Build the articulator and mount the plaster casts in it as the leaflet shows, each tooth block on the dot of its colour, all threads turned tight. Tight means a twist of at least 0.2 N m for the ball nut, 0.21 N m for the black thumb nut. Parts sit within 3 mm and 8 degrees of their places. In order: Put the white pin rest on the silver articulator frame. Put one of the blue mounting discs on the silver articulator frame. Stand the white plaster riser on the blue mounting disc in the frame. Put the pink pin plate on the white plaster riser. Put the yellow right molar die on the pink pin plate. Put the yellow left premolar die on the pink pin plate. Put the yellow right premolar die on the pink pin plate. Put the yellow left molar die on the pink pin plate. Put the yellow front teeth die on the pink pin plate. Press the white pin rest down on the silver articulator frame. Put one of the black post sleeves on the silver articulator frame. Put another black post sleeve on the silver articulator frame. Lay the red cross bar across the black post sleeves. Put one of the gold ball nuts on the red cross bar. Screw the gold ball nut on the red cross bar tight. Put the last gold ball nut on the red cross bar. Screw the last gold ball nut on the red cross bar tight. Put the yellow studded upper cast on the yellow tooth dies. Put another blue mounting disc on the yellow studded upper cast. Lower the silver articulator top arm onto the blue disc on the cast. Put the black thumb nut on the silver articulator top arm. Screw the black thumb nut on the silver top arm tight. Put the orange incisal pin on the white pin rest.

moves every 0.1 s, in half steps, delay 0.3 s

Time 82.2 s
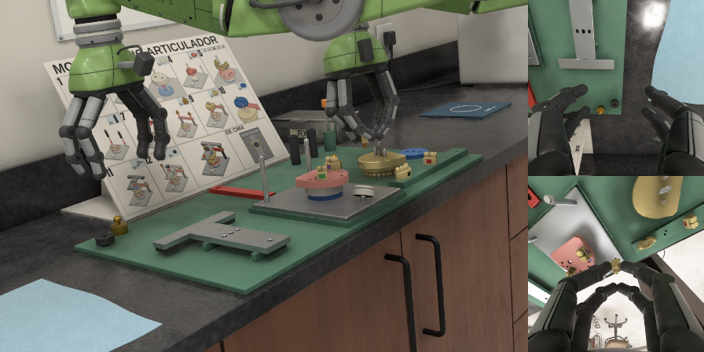C514 R529551507507598483595499532010t518487646i518514646m482508646r482496646e601502509 L446543474500600500433500425080t518548647i518452647m482452647r482548646e518499450

R479514485
R486514488
R494508495t500505498i500493497m500492497r500508496
Rt500503499i500496498m500495498r500504498
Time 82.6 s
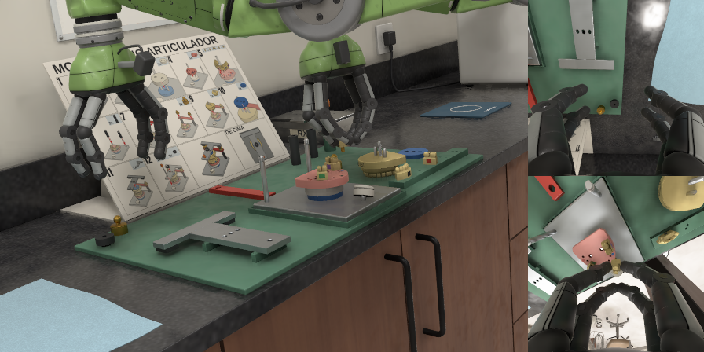C514 R522552503507598483595499532009t518488646i518513646m482508646r482496646e595501508 L446543474500600500433500425080t518548647i518452647m482452647r482548646e518499450

Ri500496499m500496499
hold
R504500500
hold
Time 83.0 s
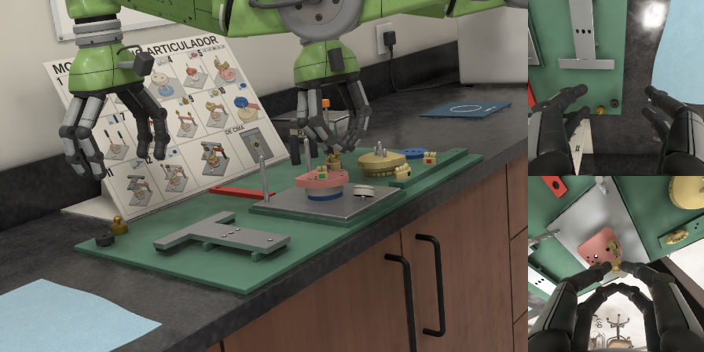C514 R520554502506598483595499532010t518488646i518514646m482508646r482496646e593502507 L446543474500600500433500425080t518548647i518452647m482452647r482548646e518499450

hold
hold
R504506500500498500500
R504514502
R504518502
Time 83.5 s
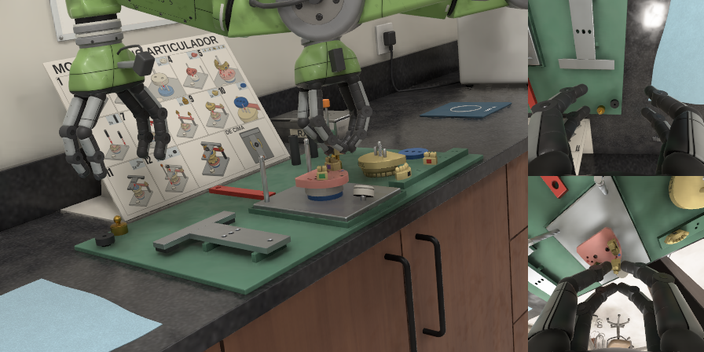C514 R520554502506598483595499532010t518488646i518514647m482508646r482496646e593502507 L446543474500600500433500425080t518548647i518452647m482452647r482548646e518499450

R504516502
R504516500
R504514500
R503508499
